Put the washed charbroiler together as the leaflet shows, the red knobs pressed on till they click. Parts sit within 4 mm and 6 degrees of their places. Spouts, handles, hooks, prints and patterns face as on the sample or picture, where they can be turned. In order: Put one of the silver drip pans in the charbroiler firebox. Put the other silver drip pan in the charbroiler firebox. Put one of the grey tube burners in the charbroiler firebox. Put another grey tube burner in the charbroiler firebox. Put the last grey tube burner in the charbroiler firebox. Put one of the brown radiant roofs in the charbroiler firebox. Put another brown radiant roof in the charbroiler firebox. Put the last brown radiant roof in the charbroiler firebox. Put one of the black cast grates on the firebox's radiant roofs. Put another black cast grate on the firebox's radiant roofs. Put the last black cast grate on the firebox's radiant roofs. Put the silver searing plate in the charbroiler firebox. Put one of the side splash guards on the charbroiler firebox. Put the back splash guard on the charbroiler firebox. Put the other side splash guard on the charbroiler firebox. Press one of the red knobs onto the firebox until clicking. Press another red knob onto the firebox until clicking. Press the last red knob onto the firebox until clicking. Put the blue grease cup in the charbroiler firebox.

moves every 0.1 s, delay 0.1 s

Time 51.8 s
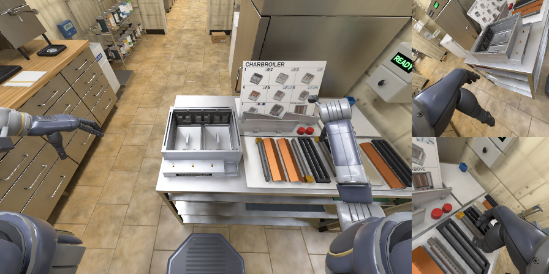C552 R630635347509600502597491523026t515526624i524567625m506567625r490540566l478539560e600616266 L401607322500600500436500423096t515512623i521394624m504394625r487393622l472396602e383600241 E500552

R536534496500520499500
R523523497500513499500
R510511498500506499500
R503503499
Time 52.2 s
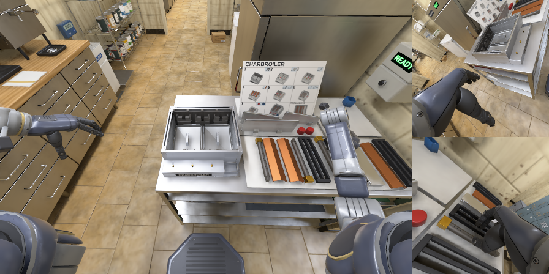C552 R643647346510599499599490497026t515526624i524567625m506567625r490540566l478539560e599615269 L401607322500600500436500423096t515512623i521394624m504394625r487393622l472396602e383600241 E500552

R500501499
hold
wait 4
R499500500
R498500500
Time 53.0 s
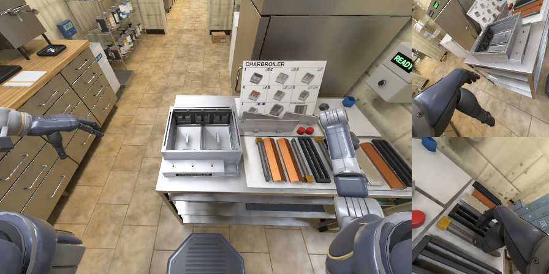C552 R643648346511599499599489497026t515526624i524567625m506567625r490540566l478539560e599616270 L401607322500600500436500423096t515512623i521394624m504394625r487393622l472396602e383600241 E500552

hold
hold
hold
R499503499
R497506498
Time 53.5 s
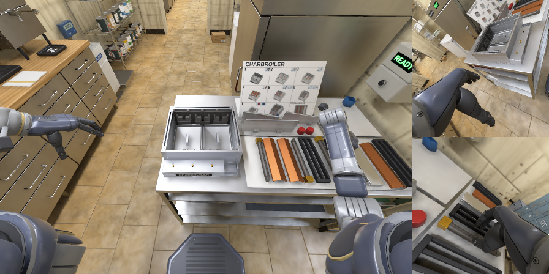C552 R643648346511599499599489497026t515526624i524567625m506567625r490540566l478539560e599616270 L401607322500600500436500423096t515512623i521394624m504394625r487393622l472396602e383600241 E500552

R496510498
R497513499500501500500
R498516499
R500517499
